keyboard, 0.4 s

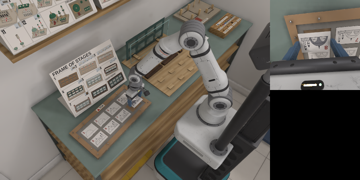R 20 1070 778, 0 100 0, -64 0 -77, 81. Base. Camera 1129, 2 78 62, 100 -2 0

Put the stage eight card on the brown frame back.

> a3 f15 s4 x6
